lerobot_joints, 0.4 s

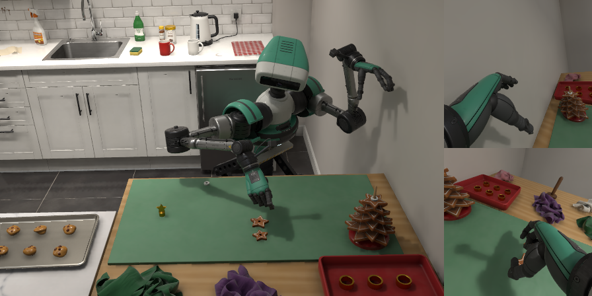R joints 95 105 -67 118 79 -62 65, 488 -456 97, 28 32 -91, 77 -64 1, 31, tips 16 15 107, 16 79 108, 7 43 74, -10 40 66, -21 39 59. L joints 95 -9 -16 102 10 -108 37, 546 4 391, 51 -38 -77, -85 -6 -53, 96, tips 15 12 123, 21 -106 124, 4 -106 125, -12 -107 122, -28 -104 102. Torso joints 167. Base. Camera 1427 -1484 1093, -66 57 -49, 66 75 -3
{"right_j1.pos": 94.8, "right_j2.pos": 104.8, "right_j3.pos": -67.3, "right_j4.pos": 117.6, "right_j5.pos": 79.3, "right_j6.pos": -62.2, "right_j7.pos": 65.3, "right_grip.pos": 32, "right_thumb_x.pos": 16.1, "right_thumb_y.pos": 15.4, "right_thumb_z.pos": 107.5, "right_index_x.pos": 15.7, "right_index_y.pos": 78.7, "right_index_z.pos": 108.1, "right_middle_x.pos": 6.5, "right_middle_y.pos": 43.5, "right_middle_z.pos": 73.7, "right_ring_x.pos": -9.8, "right_ring_y.pos": 39.8, "right_ring_z.pos": 66.1, "right_little_x.pos": -21.1, "right_little_y.pos": 39.1, "right_little_z.pos": 59.3, "left_j1.pos": 94.5, "left_j2.pos": -8.5, "left_j3.pos": -16.0, "left_j4.pos": 101.5, "left_j5.pos": 9.9, "left_j6.pos": -108.0, "left_j7.pos": 37.5, "left_grip.pos": 100, "left_thumb_x.pos": 15.2, "left_thumb_y.pos": 12.0, "left_thumb_z.pos": 123.1, "left_index_x.pos": 21.1, "left_index_y.pos": -105.7, "left_index_z.pos": 124.2, "left_middle_x.pos": 4.0, "left_middle_y.pos": -106.3, "left_middle_z.pos": 125.3, "left_ring_x.pos": -12.5, "left_ring_y.pos": -106.9, "left_ring_z.pos": 121.5, "left_little_x.pos": -28.1, "left_little_y.pos": -104.4, "left_little_z.pos": 102.2, "t1.pos": 166.7, "forward.pos": 0.0, "left.pos": 0.0, "turn_left.pos": 0.0}

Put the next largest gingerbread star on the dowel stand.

{"right_j1.pos": 93.8, "right_j2.pos": 117.4, "right_j3.pos": -77.5, "right_j4.pos": 122.3, "right_j5.pos": 82.1, "right_j6.pos": -49.2, "right_j7.pos": 57.6, "right_grip.pos": 32, "right_thumb_x.pos": 16.0, "right_thumb_y.pos": 15.3, "right_thumb_z.pos": 107.5, "right_index_x.pos": 15.7, "right_index_y.pos": 78.9, "right_index_z.pos": 108.1, "right_middle_x.pos": 6.5, "right_middle_y.pos": 43.5, "right_middle_z.pos": 73.8, "right_ring_x.pos": -9.9, "right_ring_y.pos": 39.9, "right_ring_z.pos": 66.1, "right_little_x.pos": -20.9, "right_little_y.pos": 39.1, "right_little_z.pos": 59.3, "left_j1.pos": 94.6, "left_j2.pos": -8.5, "left_j3.pos": -16.0, "left_j4.pos": 101.5, "left_j5.pos": 9.9, "left_j6.pos": -107.9, "left_j7.pos": 37.5, "left_grip.pos": 100, "left_thumb_x.pos": 15.1, "left_thumb_y.pos": 12.0, "left_thumb_z.pos": 123.1, "left_index_x.pos": 21.1, "left_index_y.pos": -105.7, "left_index_z.pos": 124.2, "left_middle_x.pos": 4.0, "left_middle_y.pos": -106.2, "left_middle_z.pos": 125.3, "left_ring_x.pos": -12.5, "left_ring_y.pos": -106.9, "left_ring_z.pos": 121.5, "left_little_x.pos": -28.1, "left_little_y.pos": -104.4, "left_little_z.pos": 102.2, "t1.pos": 166.6, "forward.pos": 0.0, "left.pos": 0.0, "turn_left.pos": 0.0}
